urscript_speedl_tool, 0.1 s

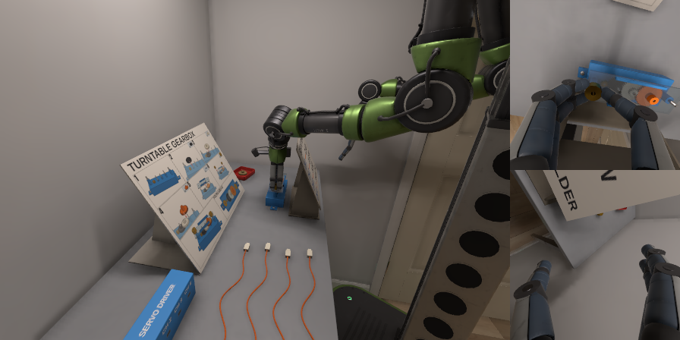R 311 271 921, -63 71 31, -63 -71 32, 126, tips 0 -75 146, 12 74 147, -12 74 147. L 75 360 721, -1 100 -1, 9 1 100, 15, tips 0 16 145, 12 -17 146, -12 -16 146. Base. Camera 443, 0 39 92, 100 -1 0

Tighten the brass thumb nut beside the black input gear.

speedl(in_tool([0.000, 0.000, 0.000, 0.00, 0.00, 0.00]), a=5) # right
rq_move(0) # right
set_thumb([0.000, 0.000, 0.000]) # right
set_index([0.000, 0.000, 0.000]) # right
set_middle([0.000, 0.000, 0.000]) # right
speedl(in_tool([-0.007, 0.005, 0.002, -0.03, -0.05, 1.75]), a=5) # left
rq_move(254) # left
set_thumb([0.000, 0.000, 0.000]) # left
set_index([0.000, 0.000, 0.000]) # left
set_middle([0.000, 0.000, 0.000]) # left
set_base([0.000, 0.000, 0.00])
